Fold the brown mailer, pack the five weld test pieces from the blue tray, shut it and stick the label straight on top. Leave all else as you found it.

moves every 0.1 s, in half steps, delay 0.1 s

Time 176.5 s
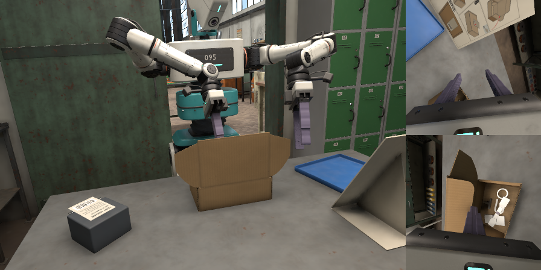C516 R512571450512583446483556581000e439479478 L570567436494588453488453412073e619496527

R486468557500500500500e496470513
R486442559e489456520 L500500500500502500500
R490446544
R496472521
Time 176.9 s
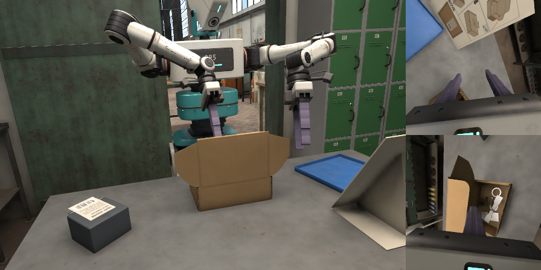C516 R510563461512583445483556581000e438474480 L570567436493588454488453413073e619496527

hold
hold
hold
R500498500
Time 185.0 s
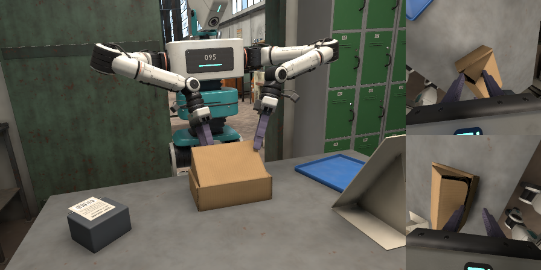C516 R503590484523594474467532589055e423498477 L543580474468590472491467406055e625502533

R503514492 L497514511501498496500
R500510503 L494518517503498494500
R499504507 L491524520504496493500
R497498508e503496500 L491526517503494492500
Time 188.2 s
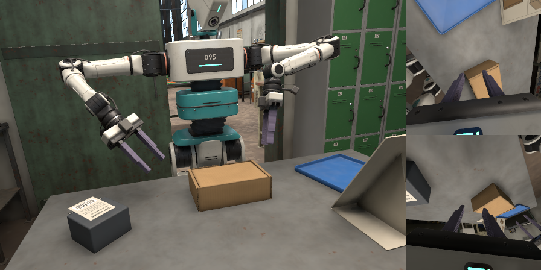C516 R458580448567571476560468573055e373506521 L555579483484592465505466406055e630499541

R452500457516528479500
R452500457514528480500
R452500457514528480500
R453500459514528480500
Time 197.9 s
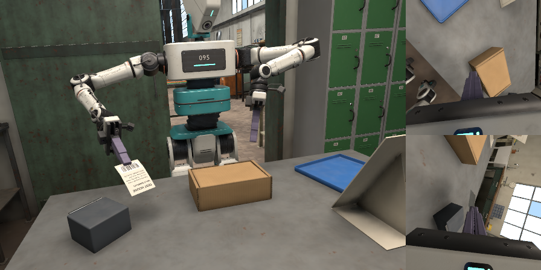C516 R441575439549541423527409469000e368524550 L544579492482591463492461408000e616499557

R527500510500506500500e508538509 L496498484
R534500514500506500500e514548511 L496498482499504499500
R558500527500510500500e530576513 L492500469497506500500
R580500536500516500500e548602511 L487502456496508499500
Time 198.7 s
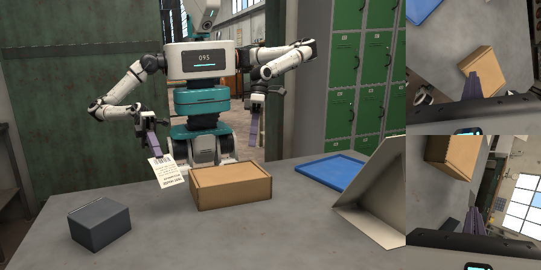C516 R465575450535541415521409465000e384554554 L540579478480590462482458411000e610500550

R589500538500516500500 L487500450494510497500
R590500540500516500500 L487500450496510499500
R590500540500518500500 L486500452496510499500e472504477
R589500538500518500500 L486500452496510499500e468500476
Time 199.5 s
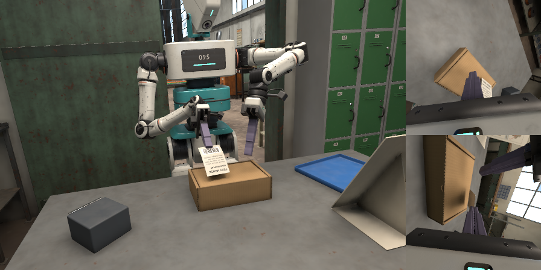C516 R504574466511540409511409461000e434579554 L533579456476588460467454418000e596503539

R533520485499508499500e537494497 L460512469494508497500e463516480
R507524499500502500500e506502509 L458516477494508497500e462518481
R496530513 L456516481494510497500
R496538518 L456518484496510499500
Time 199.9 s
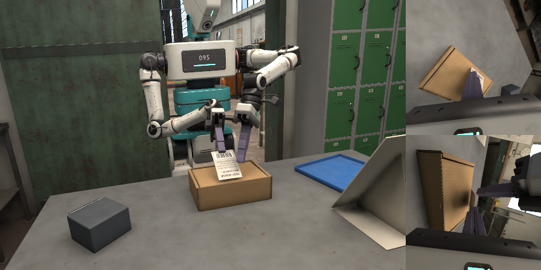C516 R512579464504540409509409460000e445578554 L525583450475588459460452422000e587507535

R496540516 L455520486496510499500
R497536511 L459522487496508499500
R497526508 L477530491
R499518504 L496538499
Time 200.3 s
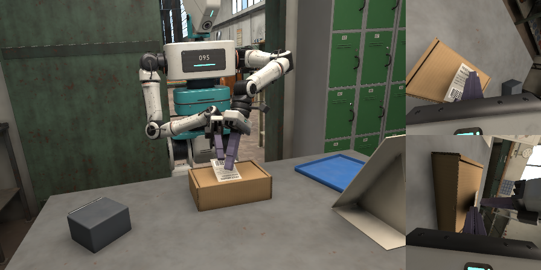C516 R512587467505540409509409460000e442580558 L515587446473587458454450426000e579511532

L503532500
R500502500 L500522500
L500512500
hold
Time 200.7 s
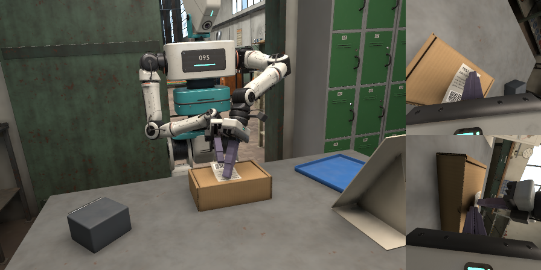C516 R511589468505540409509409460000e441580559 L515593446473587458454450427000e577514531

hold
R500500500500500500518
hold
hold
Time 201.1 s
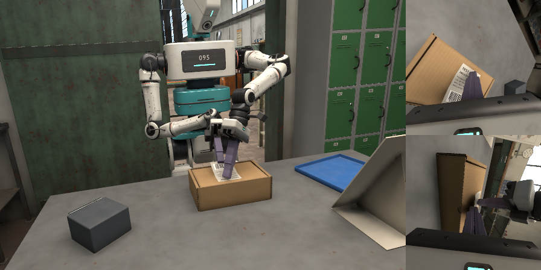C516 R511589468505540409509409460000e441580559 L515593446473586458454450427000e578514531

hold
hold
hold
hold
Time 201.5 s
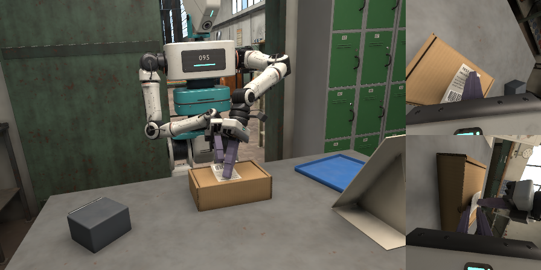C516 R511589468505540409509409460018e441580559 L515593446473586458454450427000e577514531

hold
R499498507
R491486531
R487474549 L499506504
R491464542 L496494518
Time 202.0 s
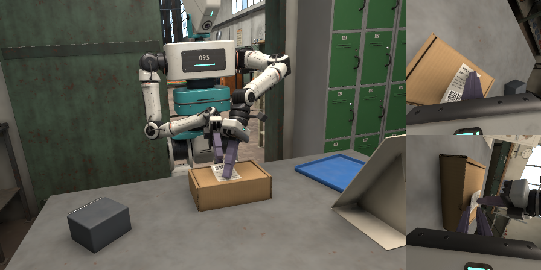C516 R510587473505540409509409460018e440581560 L515593446473586458454450427000e578514531

R497458531 L493486535
R500454525 L491490542
R491456523 L491504540
R467460515 L493516524
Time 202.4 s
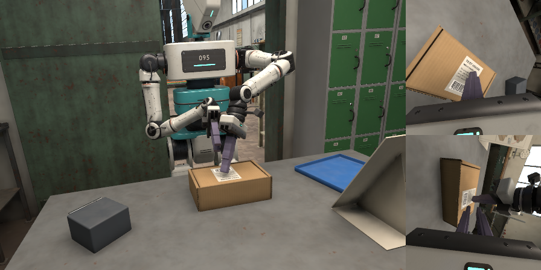C516 R509578480505540409509409460018e441581564 L513591454473587458454450427000e582511532

R445462510 L499520510
R435462508e455498497 L499514504500502500500
R435464508 L499506507
R436464507 L494494520
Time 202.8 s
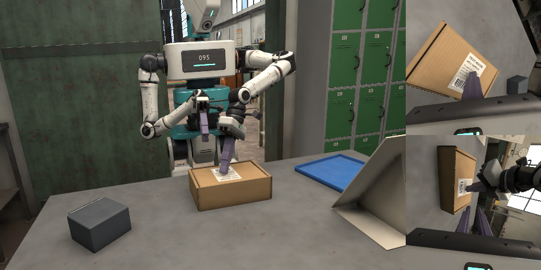C516 R498569483505540409509409460018e435581564 L513593456473586457454449427000e583512533

R446468505 L491486537
R469480503 L490488541
R490494501 L493502538
L496516524
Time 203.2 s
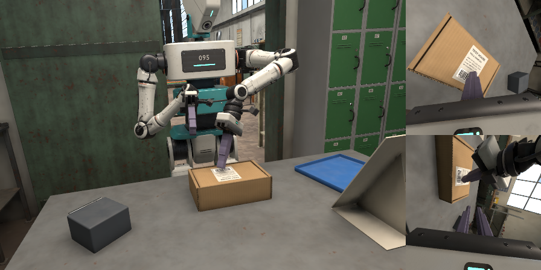C516 R488563484505540409509409460018e427581564 L511591463473586458454450427000e586509534

L499522510
hold
hold
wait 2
R501500499500500500540 L499484501501500499540e499482499
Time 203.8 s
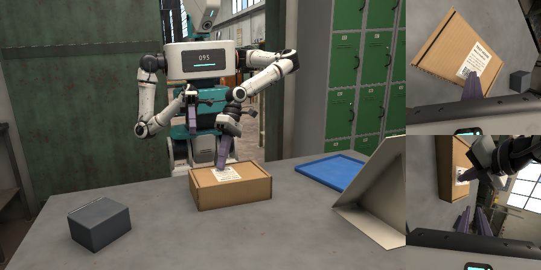C516 R488564484505540409509409460018e427581565 L511593465473586457454449427000e587510534

R501500499500500500540 L503462503501500499540e508468503
R500500500500500500540 L521448513500500500540
R500500500500500500540 L545450528501500501540
R500500500500500500535 L554454534501500501540
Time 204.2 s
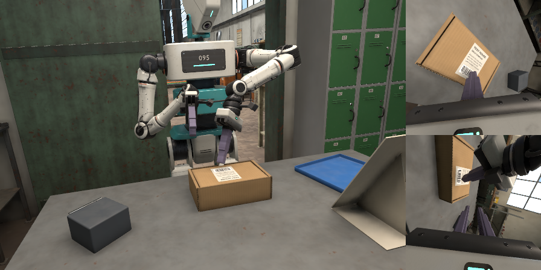C516 R488564484505540409509409460035e428581564 L512587466473587458453450427000e589505535

L555456536500500500540
L552456536500500500532
L549458533
L531474520
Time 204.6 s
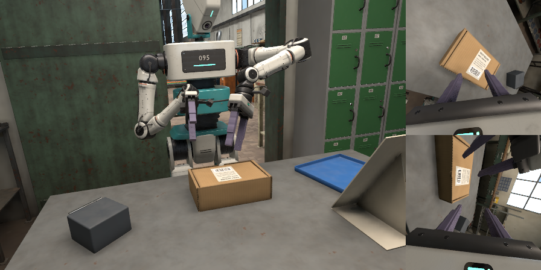C516 R488564484505540409509409460070e427581565 L524577474473586457454449427070e603499544

L510492507
hold
hold
hold
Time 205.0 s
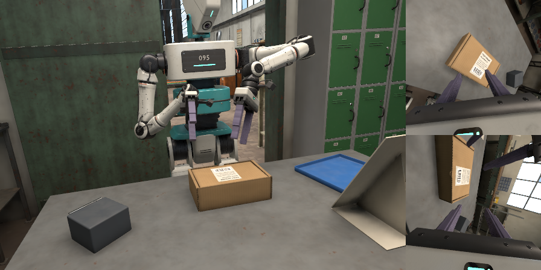C516 R488564484505540409509409460070e427581565 L528573477473586458454450427070e606497547

hold
hold
hold
hold
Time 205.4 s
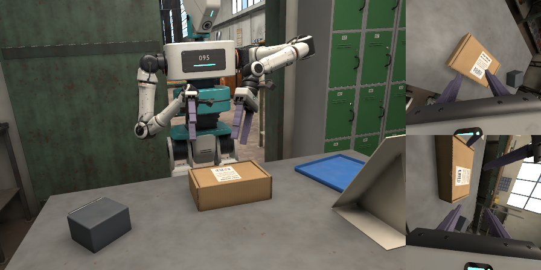C516 R488564484505540409509409460070e427581565 L528573477473587458454450427070e606497547

hold
hold
hold
hold
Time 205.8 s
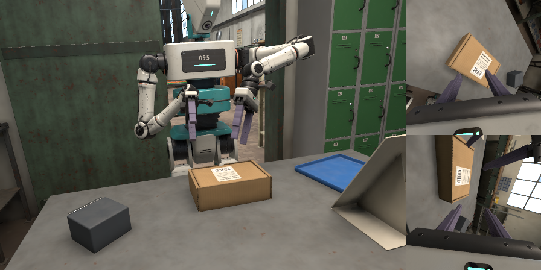C516 R488564484505540409509409460070e427581565 L528573477473587458454450427070e606497547

done
